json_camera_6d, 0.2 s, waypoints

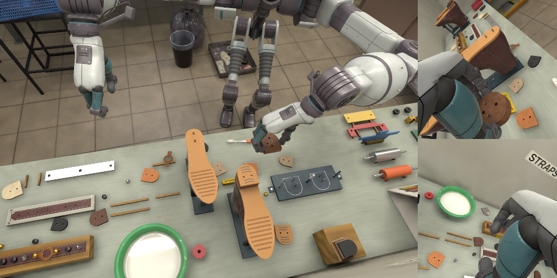R -268 -100 668, -3 51 86, -7 86 -51, 30, tips 24 24 133, 24 93 135, 9 54 92. L 198 11 797, 0 61 79, 98 -16 12, 51, tips 22 -21 153, 30 -92 155, 6 -93 155. Base. Camera 909, 3 -51 -86
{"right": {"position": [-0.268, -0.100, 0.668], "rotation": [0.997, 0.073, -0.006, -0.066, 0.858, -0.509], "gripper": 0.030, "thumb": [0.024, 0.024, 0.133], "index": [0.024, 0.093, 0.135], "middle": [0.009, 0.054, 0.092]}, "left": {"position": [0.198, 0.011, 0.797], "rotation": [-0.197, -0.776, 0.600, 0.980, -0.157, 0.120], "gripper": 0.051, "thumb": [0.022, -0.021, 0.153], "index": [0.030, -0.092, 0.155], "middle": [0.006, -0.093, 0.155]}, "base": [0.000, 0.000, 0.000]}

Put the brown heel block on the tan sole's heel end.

{"right": {"position": [-0.269, -0.099, 0.668], "rotation": [0.997, 0.073, -0.007, -0.066, 0.858, -0.510], "gripper": 0.030, "thumb": [0.024, 0.022, 0.134], "index": [0.024, 0.093, 0.135], "middle": [0.009, 0.054, 0.093]}, "left": {"position": [0.148, -0.004, 0.792], "rotation": [-0.219, -0.768, 0.602, 0.976, -0.172, 0.136], "gripper": 0.037, "thumb": [0.024, -0.050, 0.147], "index": [0.030, -0.075, 0.151], "middle": [0.006, -0.083, 0.152]}, "base": [0.000, 0.000, 0.000]}
